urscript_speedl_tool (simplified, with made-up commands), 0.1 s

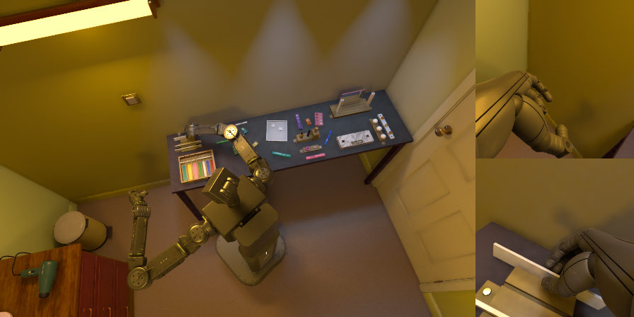R -478 1555 986, -33 94 -12, -19 6 98, 13, tips 12 27 104, 20 52 106, 5 53 105, -9 34 55, -18 33 50. L -646 1364 528, 12 64 76, 99 0 -15, 24, tips 13 -14 91, 13 -65 92, 5 -36 62, -8 -34 55, -18 -33 50. Base. Camera 1586, -8 89 45, 100 8 0

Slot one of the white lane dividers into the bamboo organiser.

right: speedl(in_tool([-0.003, -0.003, 0.002, 0.00, 0.00, 0.00]), a=5)
right: rq_move(212)
right: set_thumb([0.000, 0.000, 0.000])
right: set_index([0.000, 0.000, 0.000])
right: set_middle([0.000, 0.000, 0.000])
right: set_ring([0.000, 0.000, 0.000])
right: set_little([0.000, 0.000, 0.000])
left: speedl(in_tool([0.000, 0.000, 0.000, 0.00, 0.00, 0.00]), a=5)
left: rq_move(179)
left: set_thumb([0.000, 0.000, 0.000])
left: set_index([0.000, 0.000, 0.000])
left: set_middle([0.000, 0.000, 0.000])
left: set_ring([0.000, 0.000, 0.000])
left: set_little([0.000, 0.000, 0.000])
set_base([0.000, 0.000, 0.00])
